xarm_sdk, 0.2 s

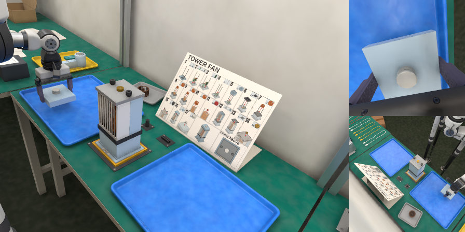R 558 256 63, 1 1 -100, -97 22 0, 102. Base. Camera 36 -550 607, 74 38 -56, 52 -84 13
arm.set_servo_cartesian([558.3, 256.3, 62.6, -179.7, 0.6, -102.9])
arm.set_gripper_position(789)
base.move(0.0, 0.0, 0.0)

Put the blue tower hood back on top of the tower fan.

arm.set_servo_cartesian([558.0, 249.6, 119.6, -179.8, 0.5, -103.0])
arm.set_gripper_position(712)
base.move(-0.1, 0.1, 0.0)
